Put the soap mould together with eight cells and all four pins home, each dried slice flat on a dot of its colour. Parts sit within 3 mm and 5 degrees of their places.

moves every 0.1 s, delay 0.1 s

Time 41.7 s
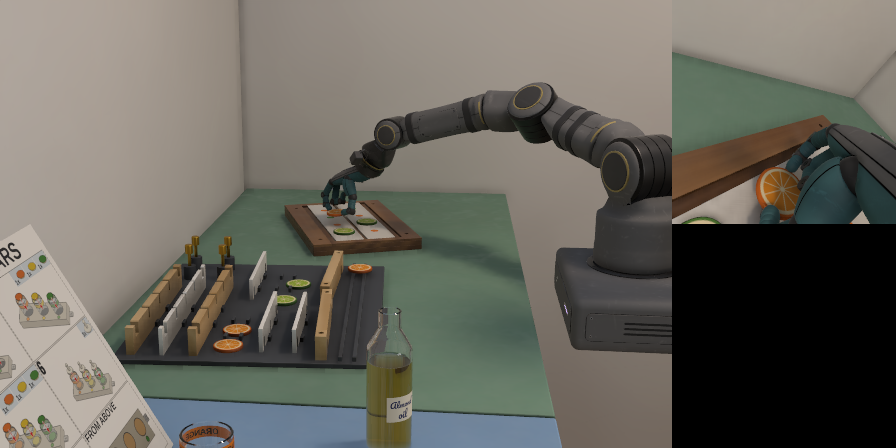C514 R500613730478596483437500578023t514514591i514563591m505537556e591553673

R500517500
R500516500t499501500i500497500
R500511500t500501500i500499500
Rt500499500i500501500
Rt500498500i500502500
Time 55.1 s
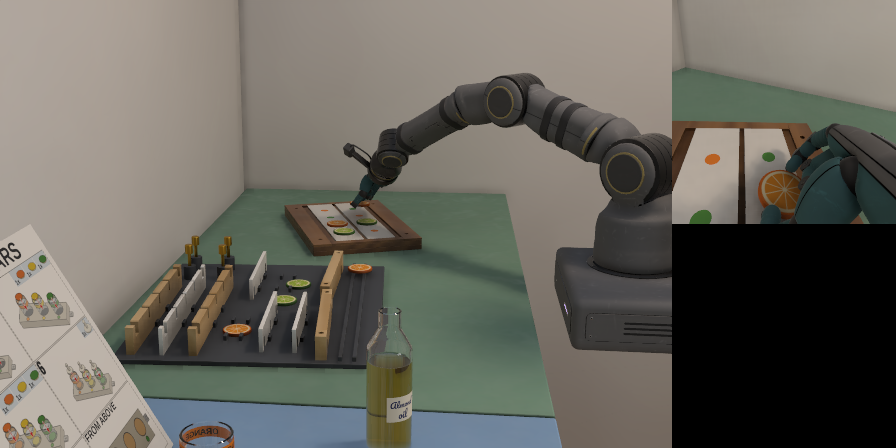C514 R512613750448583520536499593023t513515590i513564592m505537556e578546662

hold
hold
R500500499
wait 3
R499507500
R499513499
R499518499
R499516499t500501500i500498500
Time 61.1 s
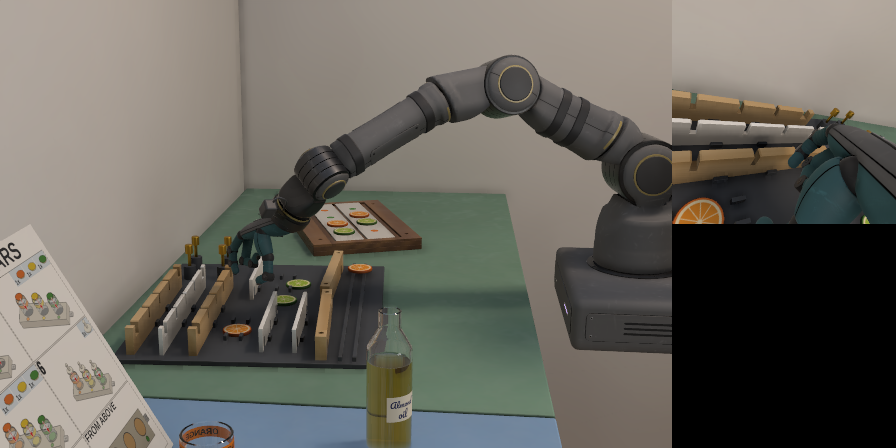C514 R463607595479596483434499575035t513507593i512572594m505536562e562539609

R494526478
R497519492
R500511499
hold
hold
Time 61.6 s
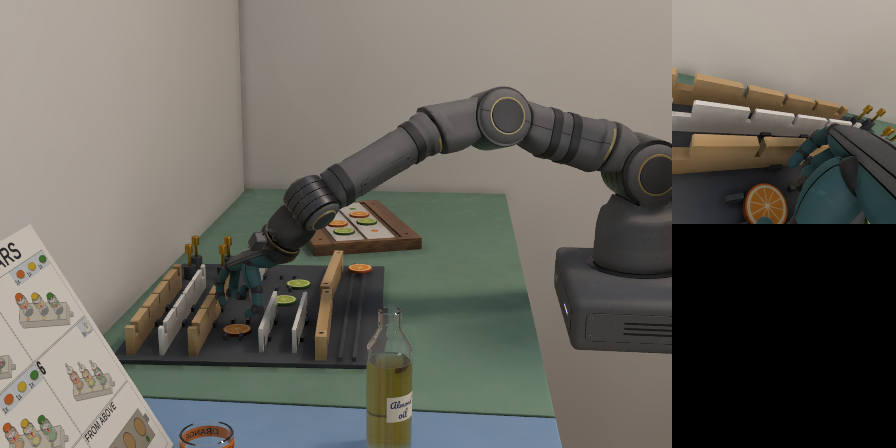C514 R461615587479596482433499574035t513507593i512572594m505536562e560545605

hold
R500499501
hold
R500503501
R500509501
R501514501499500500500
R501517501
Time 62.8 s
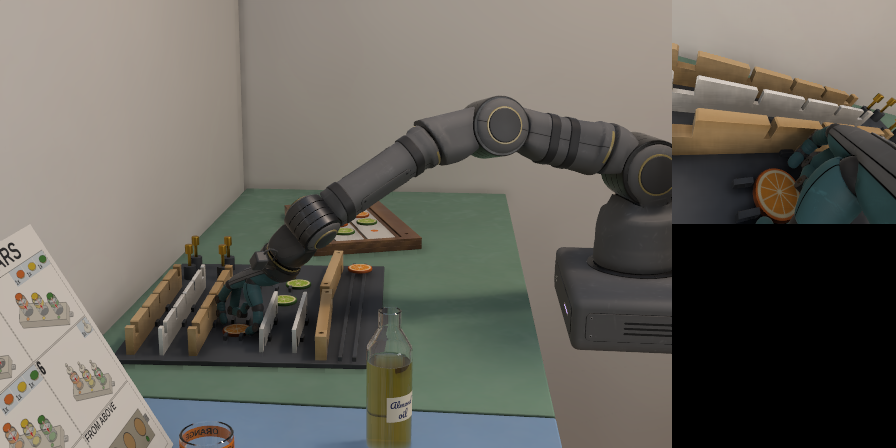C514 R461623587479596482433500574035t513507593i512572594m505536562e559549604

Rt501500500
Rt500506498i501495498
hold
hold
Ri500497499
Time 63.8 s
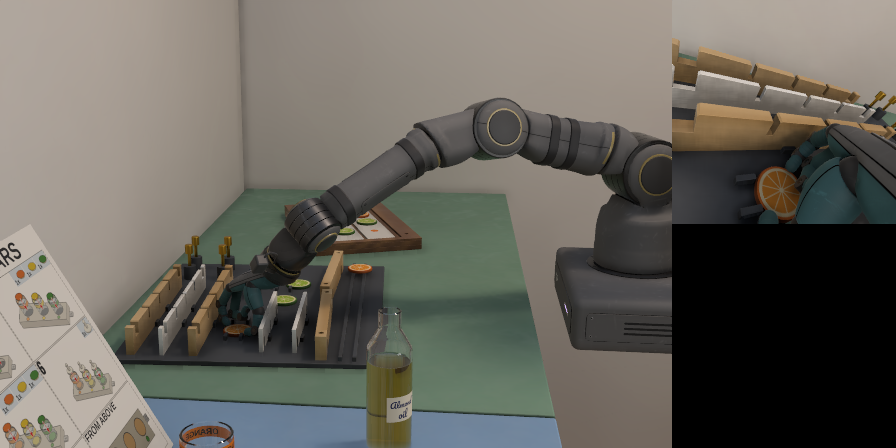C514 R461623587479596482433500574026t513511591i514563592m505536562e559549604

Rt500506499i500497499m500500497
Rt500505499
Rm500500497
Rm500500497
hold
R499500501500500500500m500500497
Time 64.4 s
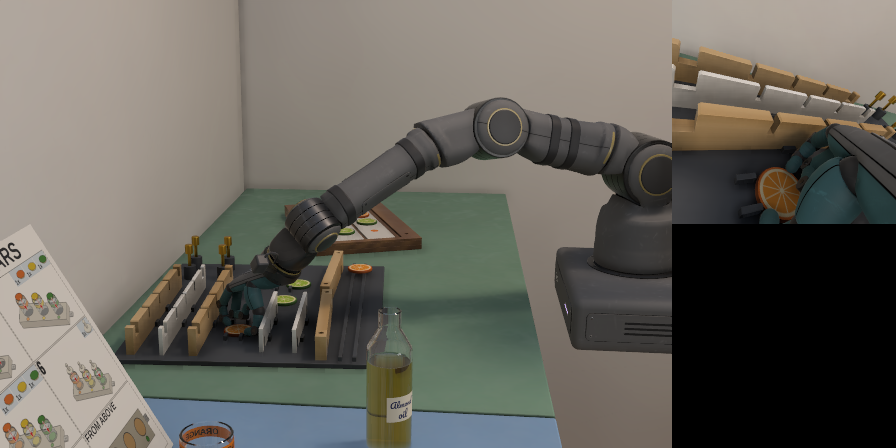C514 R462623587479596481433500574024t513513591i514563591m505536557e559549604

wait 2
Rm500501499
R499498501
R499494502
R499487502
R500480501
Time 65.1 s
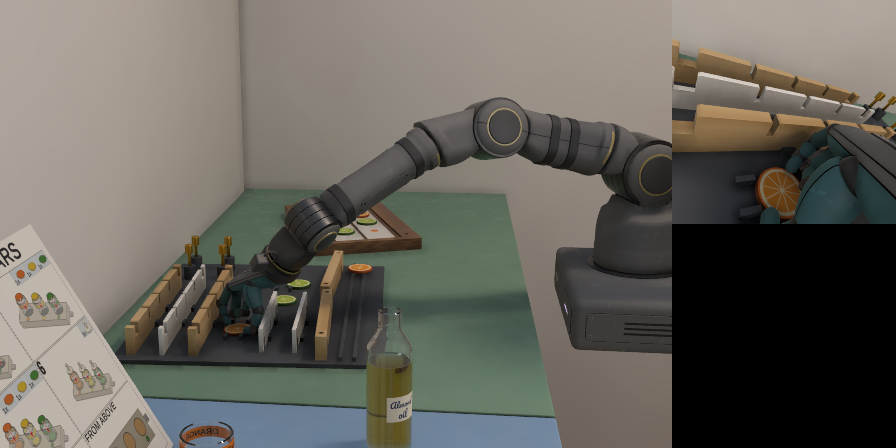C514 R461622588479596482433500574024t513514591i514563591m505537555e559548604

R501468502m500500501
R502456504i501496499
R507451516
R516458535e517457526
R524470553i500496499
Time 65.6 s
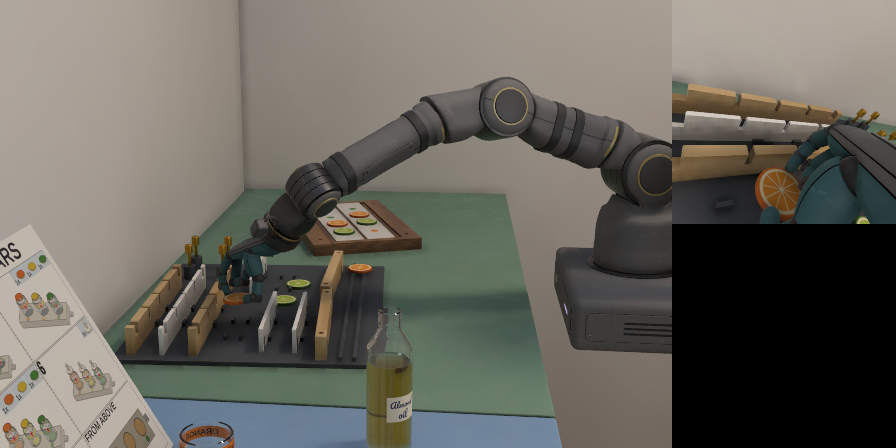C514 R463607591479596482433500574024t513514591i514563592m505537555e562538608

R529482565
R532490569t500503499i500495499
R533495570m500500499
R533498571
R533499571
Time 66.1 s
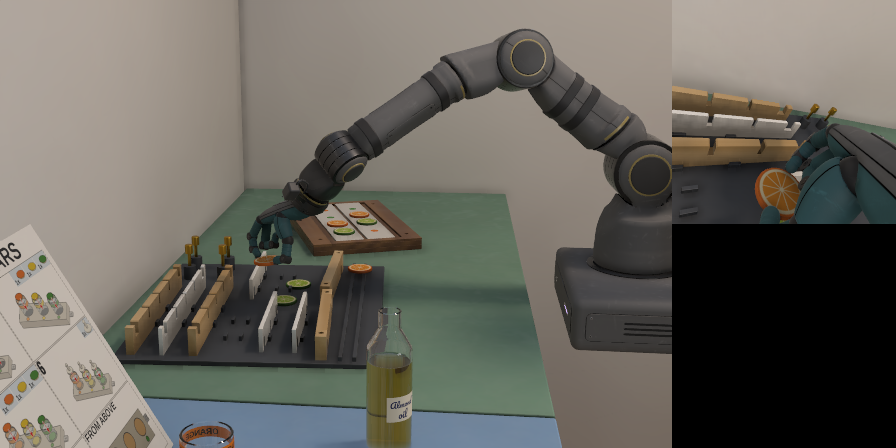C514 R474603617479596482433499574023t513514591i513563592m505537555e572523620

R532499571
R532499571
R532500571
R532500571
R532500570e522493530
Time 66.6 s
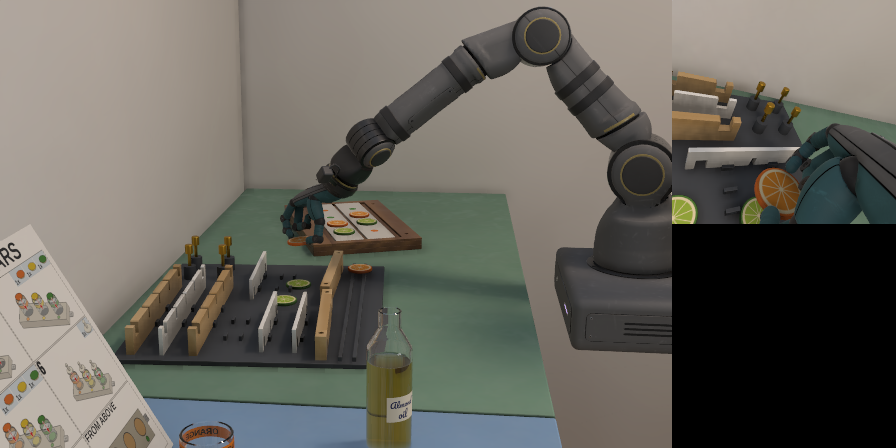C514 R487603644479596482433500574023t513514591i513563592m505537555e582516629

R532500570
R532499570
R532500571
R532500571
R533500571
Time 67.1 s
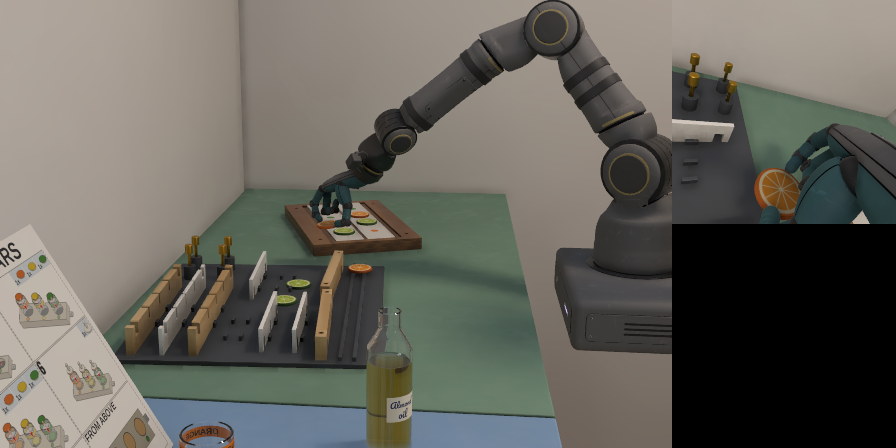C514 R499603671479596482433500574023t513514591i513563592m505537555e590515643

R532500570
R532500570
R532502571
R532505571e534527546
R531511568
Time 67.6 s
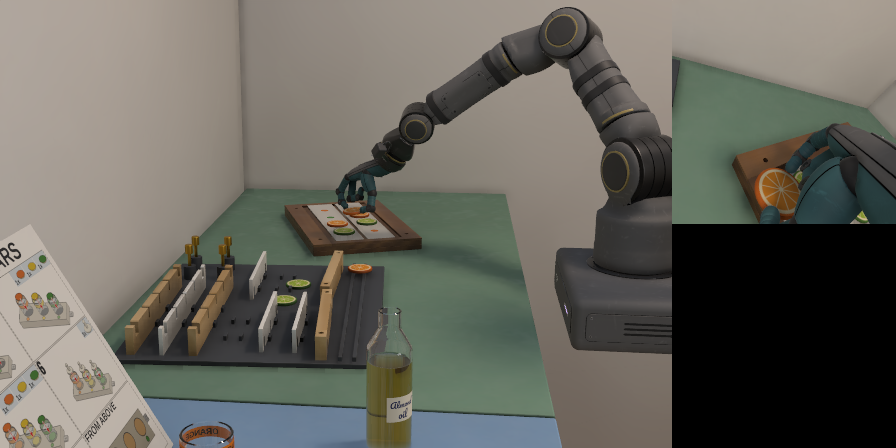C514 R511603698480596481433500574023t513514591i513563592m505537555e602521660

R529519563
R523524550
R515527533
R508523518
R503515507
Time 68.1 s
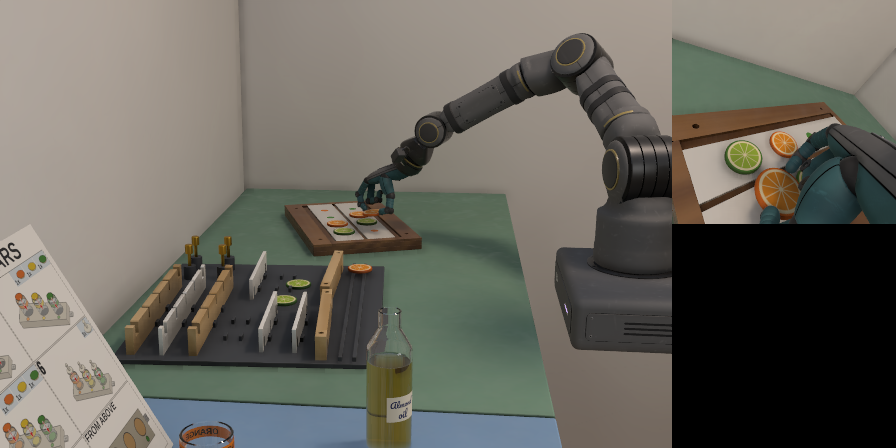C514 R519612717479596481433500574023t513514591i513563592m505537555e609533671

hold
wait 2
R500500500
hold
R500503501
R500510502
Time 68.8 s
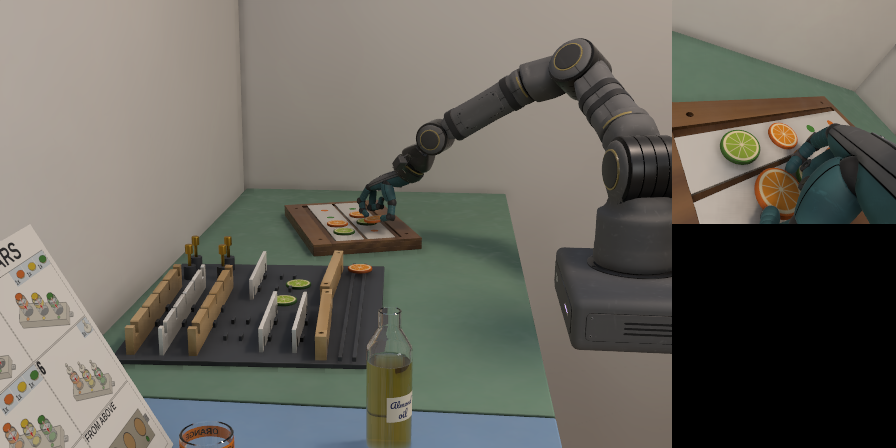C514 R520614718479596482433500574023t513514591i513563592m505537555e608534672

R500514502
R500517501
R500513501t500502500i501497499
R500508500t501500500i500499500
Rt500499500i500501500
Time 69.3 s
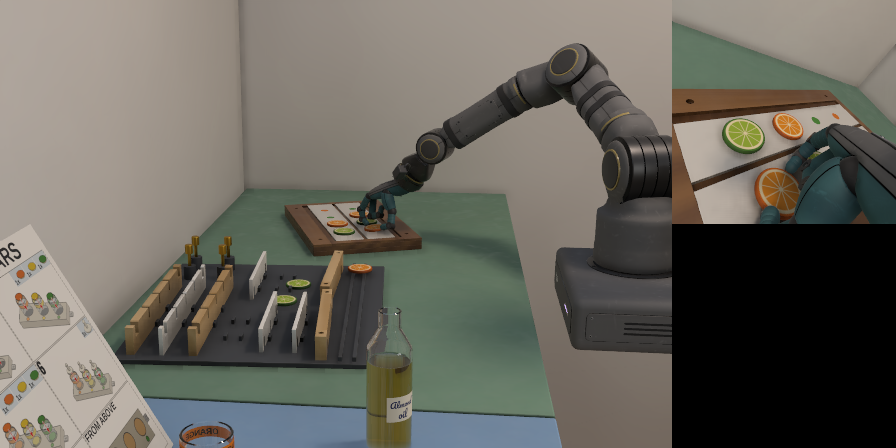C514 R520619718479596482433500574023t514514591i514563592m505537555e607536673

Rt499498500i499502500
Rt499497500i500503500
Rt498497500i499504500
R499500500t500494503i500507502m500499503
Rt500496502i499506502m500500505
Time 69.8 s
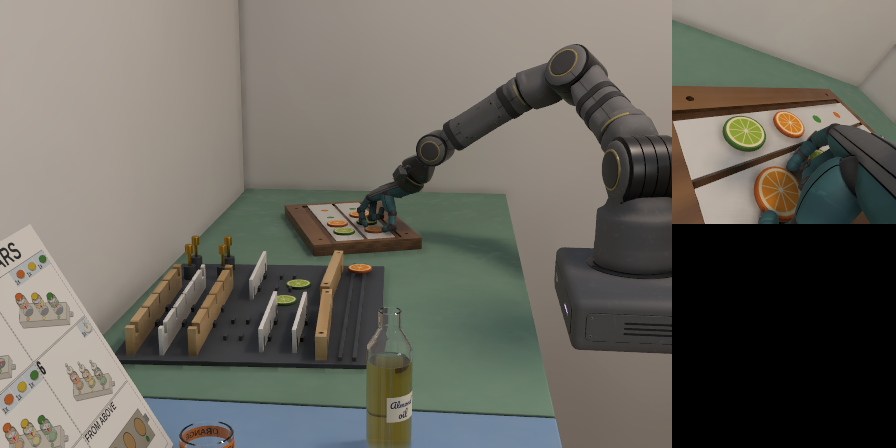C514 R520619718479596482433500574030t512510592i513568592m505537555e607536673

Rm500499506
Rt501498500
Rt501498500m500500503
Rt501498500
Rt501498500
Ri501500500
hold
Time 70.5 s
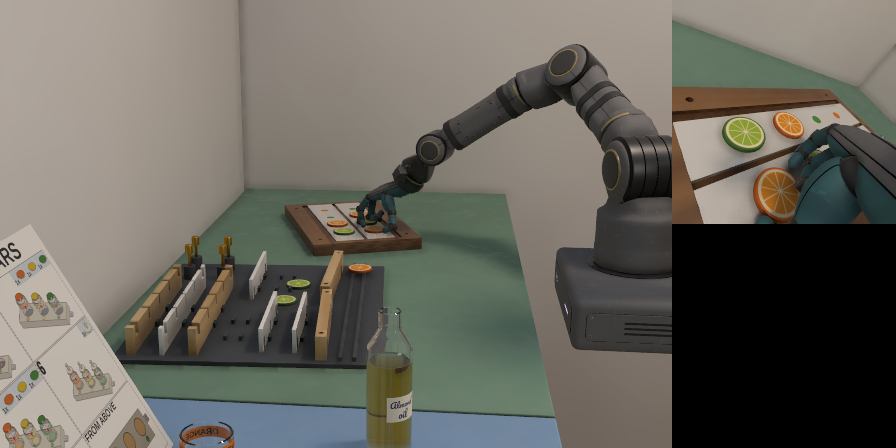C514 R520619718479596482433500574035t514506592i513571594m505537562e607536673

hold
R500490499i500501500
R499478496
R498465485t499500500
R496460471499501502500t499501500
R494467454497502504500
R493479441496503505500t499501500i500499500
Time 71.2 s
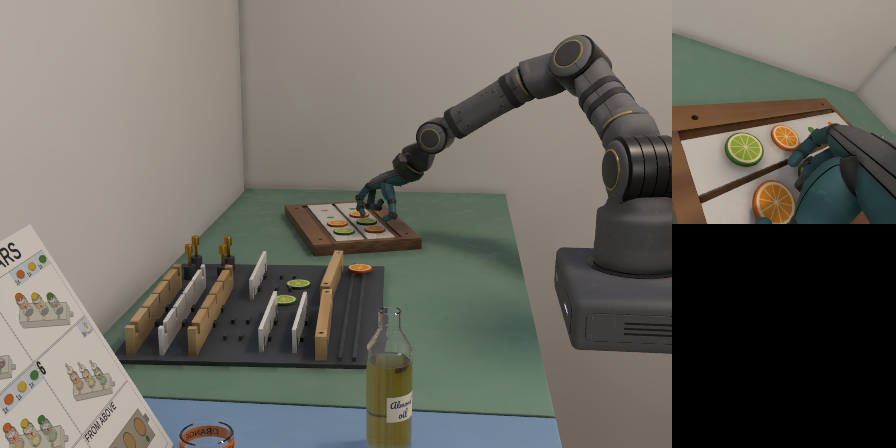C514 R519609713478596481434499575035t513506593i513572594m505537562e608527667

R490490433495503506500
R487497430495503506500
R483500430495503506500
R480501430495503506500
R479500431495503506500
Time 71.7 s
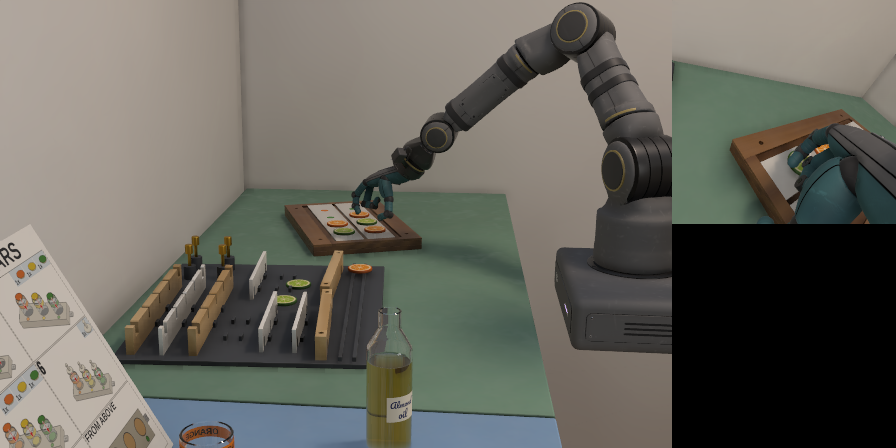C514 R514606687470592477437499578034t513507593i513571594m505537562e601514650

R480499431495503506500
R485499430495503506500
R490499428495503506500
R497499428496503507500
R502501428496502507500
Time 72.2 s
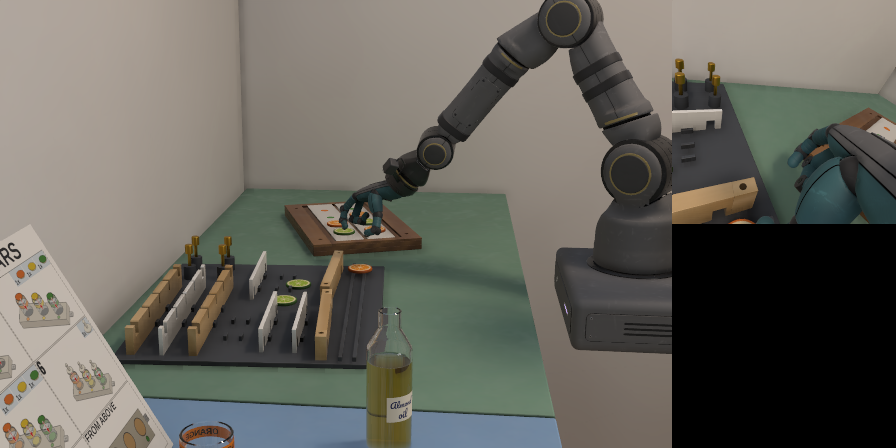C514 R508606660461588472440499580034t513507593i513571594m505537562e593509629

R506506432497502506500
R507512439497502505500
R506517454
R504519471e487506484
R501515486
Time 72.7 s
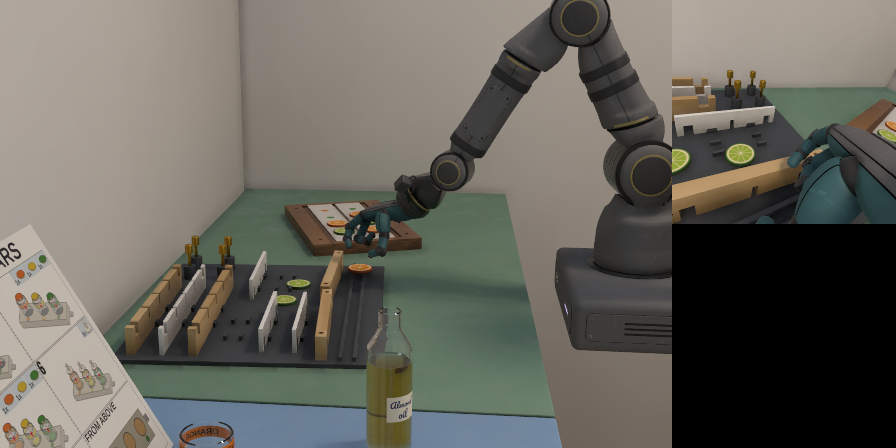C514 R510609636454584470443498582034t513507593i513571594m505537562e591508618

hold
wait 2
R500500500
hold
B500499500
B501491501
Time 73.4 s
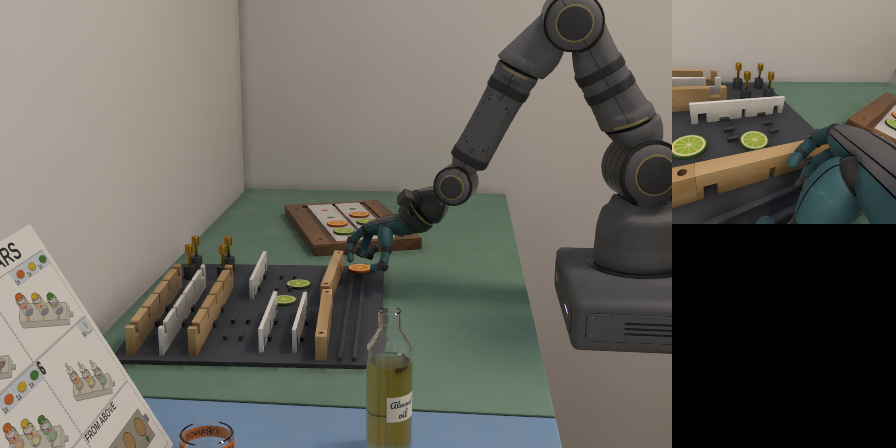C514 R510612634454584470443498582034t513507593i513571594m505537562e589509616

B504476502
B507460504
B508450505
B508449505
B507456504
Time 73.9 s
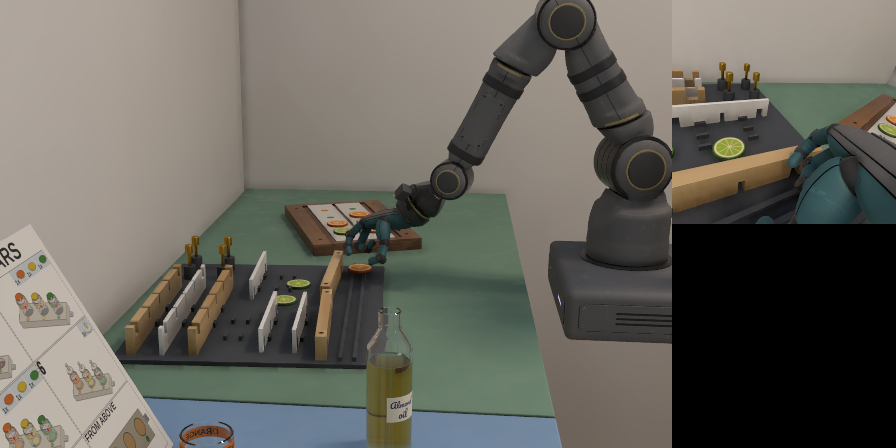C514 R509612649454583469442498581034t513507593i513571594m505537562e589509635

B505470503
hold
hold
hold
hold
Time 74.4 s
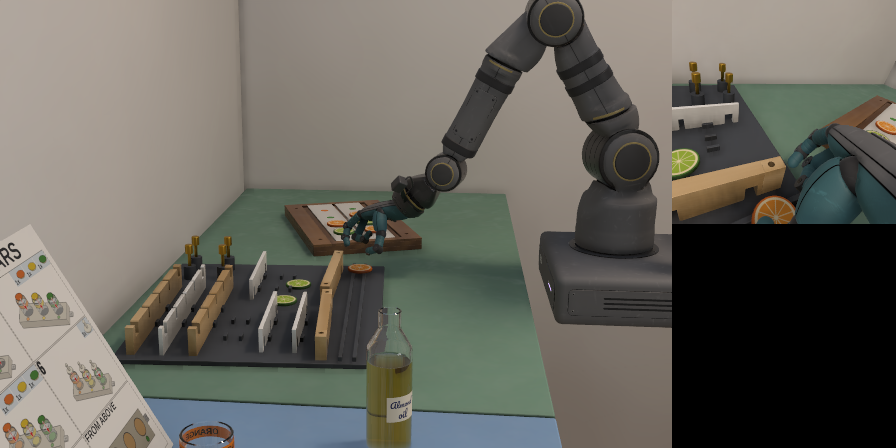C514 R509612658455584469441498581034t513507593i513571594m505537562e589509642

hold
R501508502499500500500
R502516502498500499500
R502521502
R501521502
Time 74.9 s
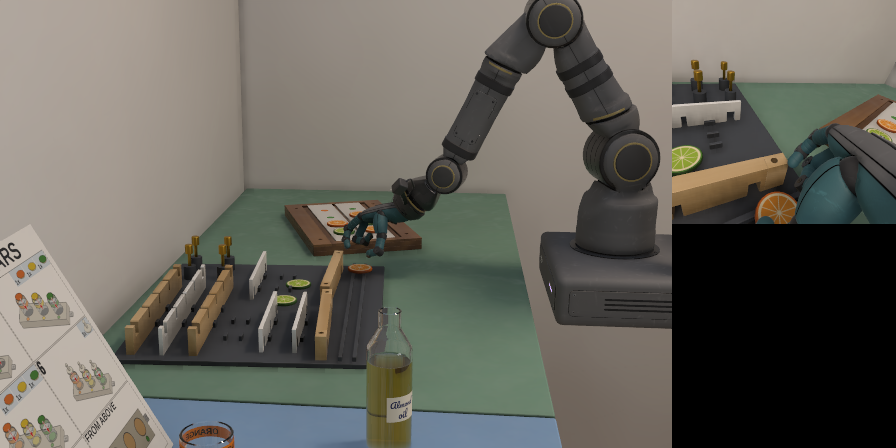C514 R509615658455583468441499581034t513507593i513571594m505537562e586511643

R501519501
R500517501
R500512501
hold
hold
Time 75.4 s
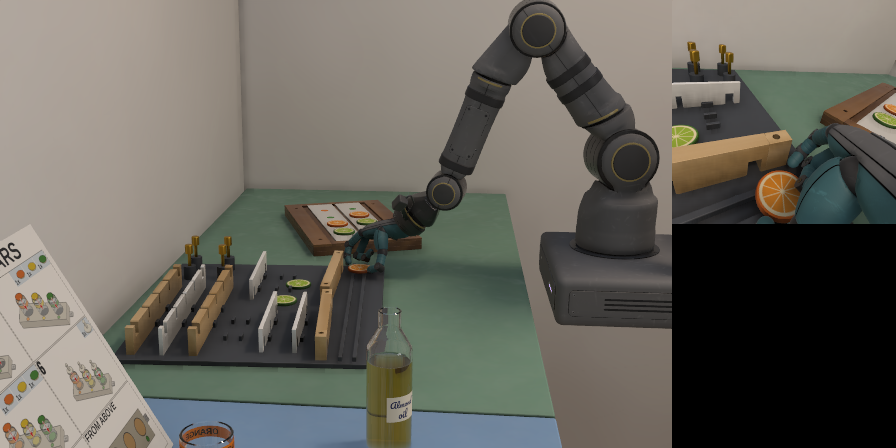C514 R510622658455583467441500581034t513507593i513571594m505537562e581514643

Rt500502499i500497498
Rt500506498i500495498
hold
Ri500497500
Rt501505500i501495500
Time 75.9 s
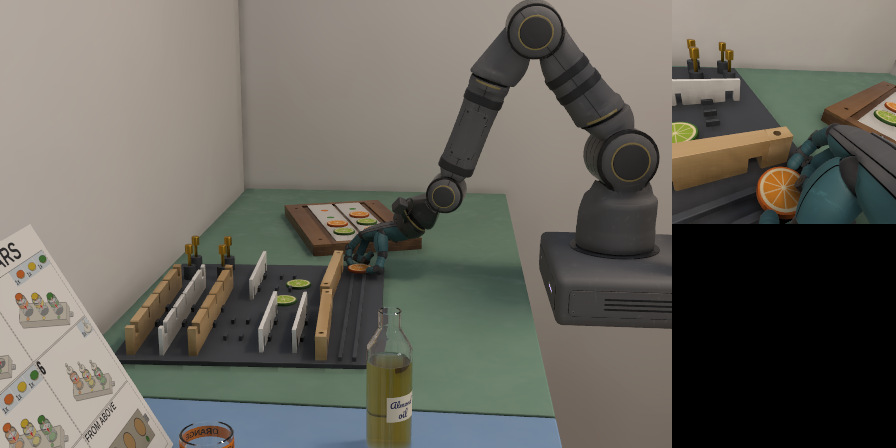C514 R510622658455583467441500581027t513512591i513567592m505537562e581514643

Rt501505500i500497500
Rt500502500i500498499
Rt500503499i500496498m500500498
Rt500504499i501495498m500500497
Rt500505499i501495499
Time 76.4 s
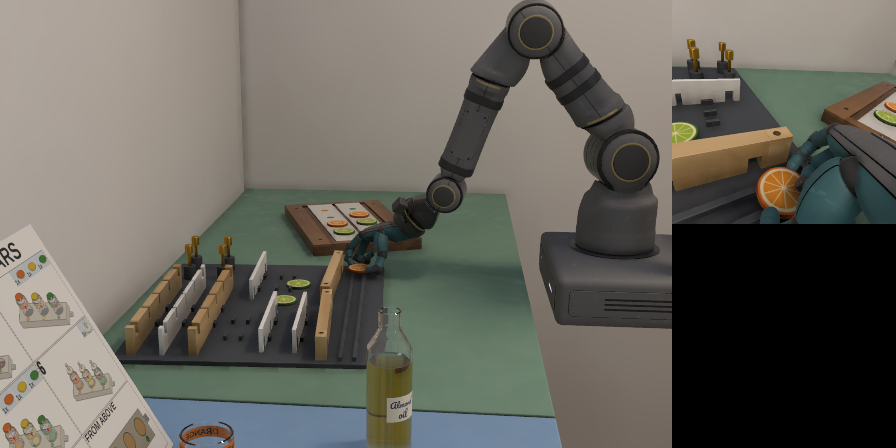C514 R510622658455583467441500581024t513514591i513565591m505537560e581514643

Rm500500497
hold
Rt500503499i500497499m500500497
hold
Rm500500497
Rt501501500i500498500m500500499
hold
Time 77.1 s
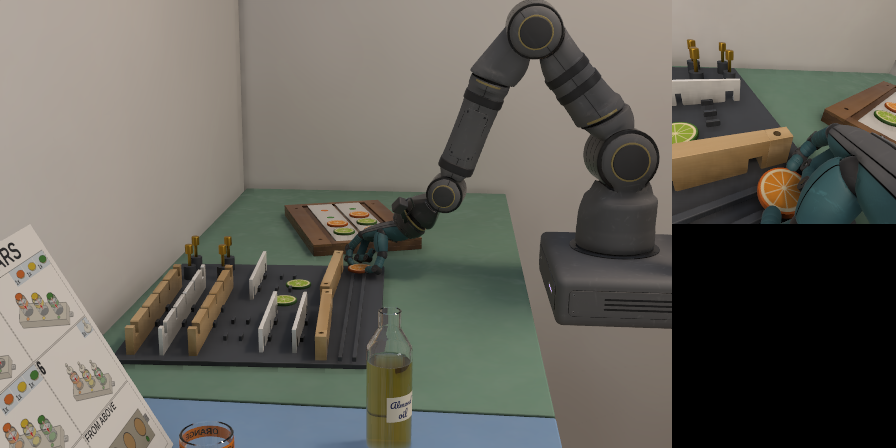C514 R510622658455583467441500581023t513515590i513564591m505537555e581514643

Rm500500501
R500501501m500500502
hold
hold
R500496501t499502500
R500492501t499503499m500500499
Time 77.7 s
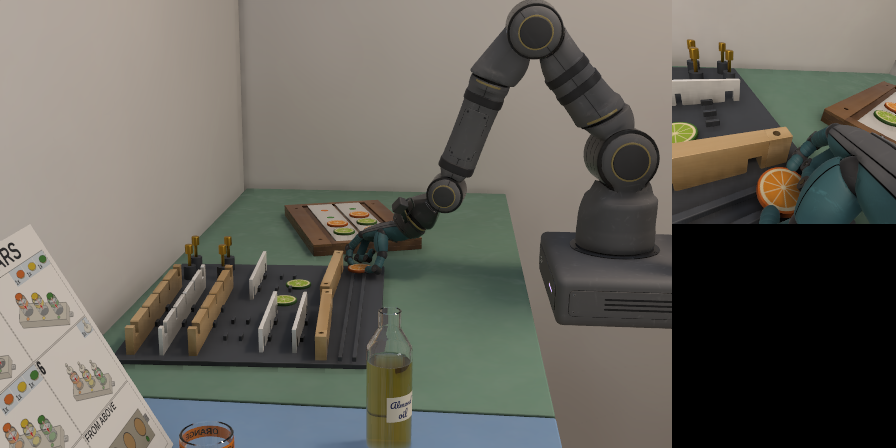C514 R510622658455583467441500581024t514514591i513564591m505537557e581514644

R500484501i500497499
R499477502
R498467507
R495459515500501500500
R491462532500503500500
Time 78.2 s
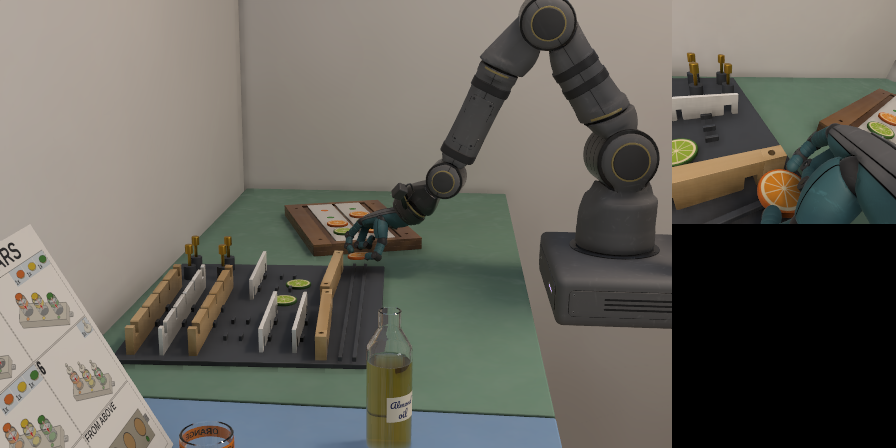C514 R509613660455583468441500581023t513515590i513564591m505537556e588509644

R486471549500506500500
R482484563500508500500
R480492570500508500500
R482497572500508500500
R484499573500508500500t501503500
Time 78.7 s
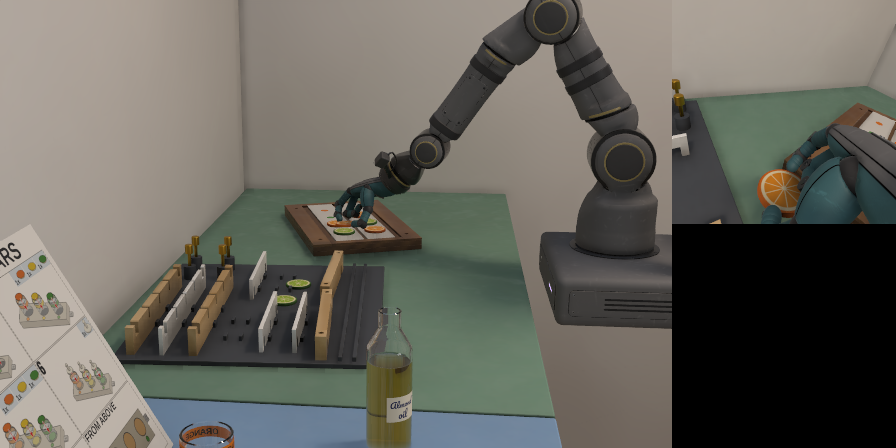C514 R503605682453583471449500586023t513515590i513564591m505537556e589510652

R487500574500509501500i501496500m500500499
R490500574500509501500t501504500
R493500575500509501500i501495499m500501498
R496499575500509501500t500505499
R497499575500510500500i500494498m500501498
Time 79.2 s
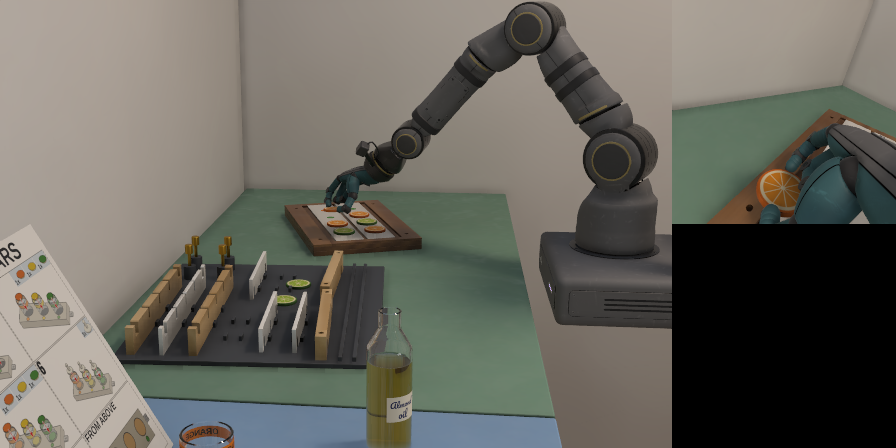C514 R498605710450583477459500591023t514515591i514564592m505538554e586517668

R497499574500510500500
R495500574500509500500t500505499
R494500574500509501500
R492501574501509501500
R491503572501510501500
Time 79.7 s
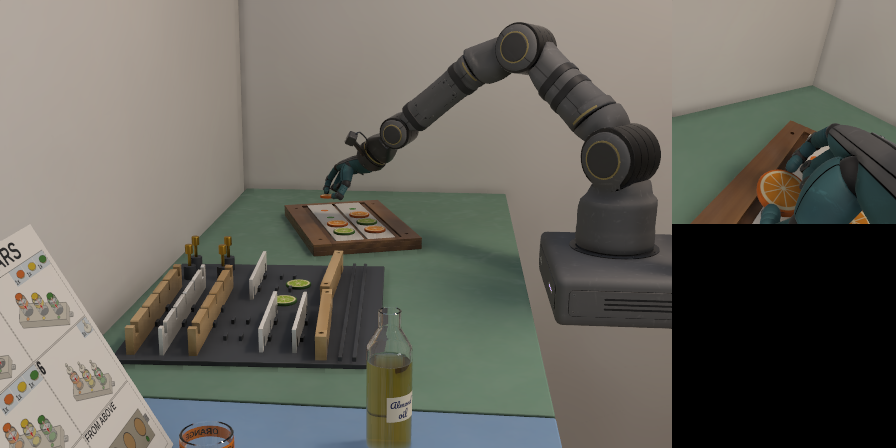C514 R496605739447583483470501595023t514515590i513564592m505538553e585528683

R490510567501509500500
R490517559500508500500
R493523543
R496524526
R497518511501501501500
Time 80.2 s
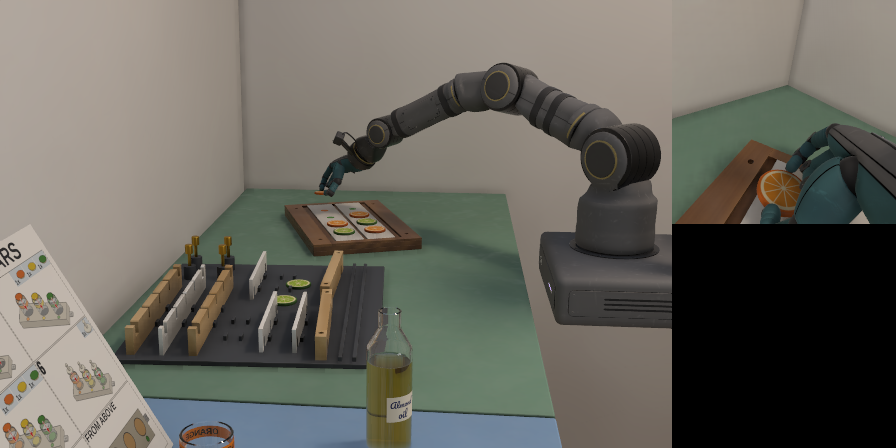C514 R493611761446583487479501598023t514516590i513564592m505538553e581547692

hold
Rt499502499i500497499m500500501
Rm500499502
Rm500499503
Rt500502500
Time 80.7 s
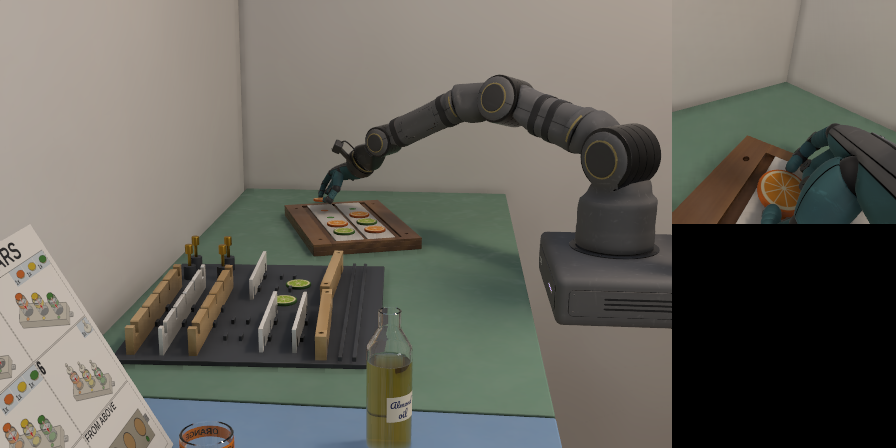C514 R493614762445583488480500598022t513516590i513564592m505537555e580550692

Rm500500502
hold
hold
R500499499
hold
hold
